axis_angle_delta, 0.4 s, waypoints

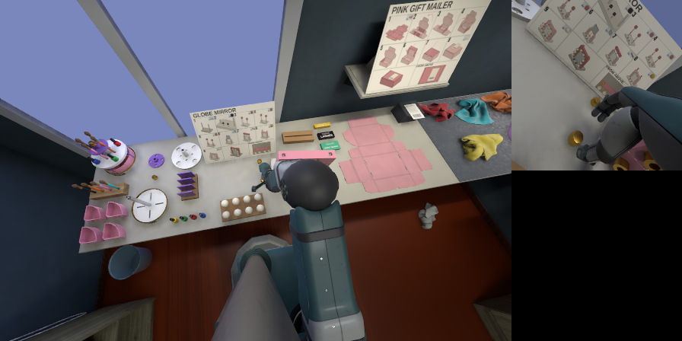R 48 544 70, 0 0 -100, 1 100 0, 54, tips 15 12 125, 24 81 125, 7 82 126. Base. Head 80 67. Camera -50 231 913, 7 38 -92, 99 -17 0

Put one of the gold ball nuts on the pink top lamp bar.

position: 0.0 -0.1 -1.6; rotation: 0.96 0.23 0.18 0.3; gripper: 5.4; thumb: 0.0 0.0 0.0; index: 0.0 0.0 0.0; middle: 0.0 -0.1 0.0
base: 0.0 0.0 0.0
head: -0.1 0.0
